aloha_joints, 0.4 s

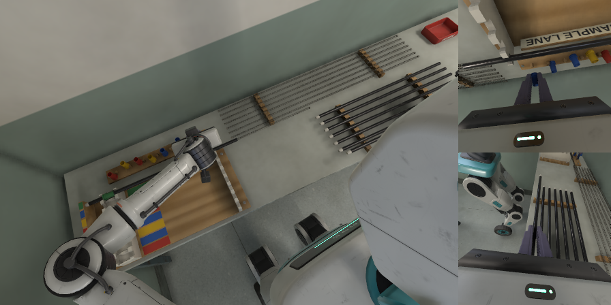R joints 28 99 -66 62 -24 95 -134, 254 -546 72, 9 76 -65, 99 -11 0, 11. L joints 95 34 -109 105 49 -60 79, 598 118 71, 63 -7 -77, 13 99 1, 16. Torso joints 266. Base. Camera 201 147 775, 37 -13 -92, -50 -86 -8
[1.659, 0.598, -1.904, 1.829, 0.854, -1.050, 1.382, 0.13, 0.490, 1.730, -1.150, 1.090, -0.418, 1.656, -2.336, 0.08, 0.266, 0.000, 0.000, 0.000]

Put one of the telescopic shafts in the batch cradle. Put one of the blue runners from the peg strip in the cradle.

[1.814, 0.672, -1.939, 1.768, 1.252, -1.100, 0.793, 0.10, 0.531, 1.734, -1.002, 1.360, -0.480, 1.499, -2.065, 0.00, 0.269, 0.000, 0.000, 0.000]
